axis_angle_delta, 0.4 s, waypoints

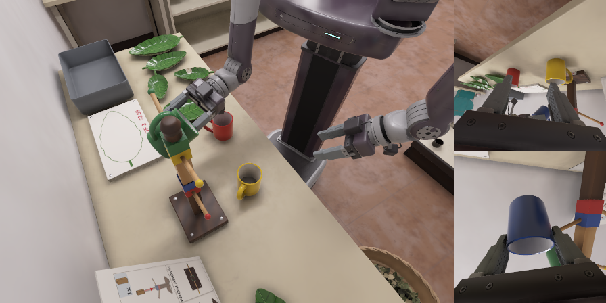R 584 -100 217, 98 -7 -17, 3 98 -20, 71. L 368 208 159, 25 -66 -71, 94 35 1, 60. Base. Camera 813 278 694, -41 -39 -82, -65 76 -2

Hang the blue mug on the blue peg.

right position: 0.6 1.5 -0.5; rotation: -0.25 -0.97 0.00 1.2; gripper: 6.1
left position: 0.0 0.0 0.0
base: 0.0 0.0 0.0
